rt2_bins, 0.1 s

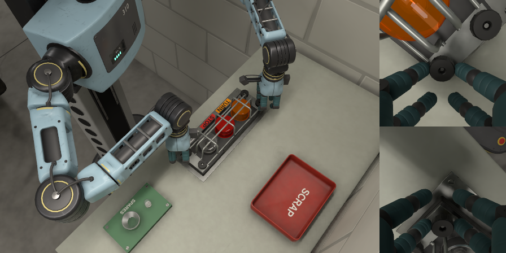R 360 -175 50, 0 0 -100, -41 91 0, 20, tips 19 -18 131, 19 18 131, -19 20 131, -19 -20 131. L 535 84 50, 0 0 -100, -41 91 0, 23, tips 19 19 131, 19 -21 132, -19 -14 130, -19 14 130. Base. Camera 596 -530 927, -24 44 -87, 91 40 -5

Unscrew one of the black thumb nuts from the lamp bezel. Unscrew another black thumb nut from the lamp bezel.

0 128 128 128 128 128 124 215 128 129 127 128 127 127 128 126 127 128 129 127 128 128 128 128 128 124 237 128 128 128 128 130 127 128 131 127 128 124 127 128 128 128
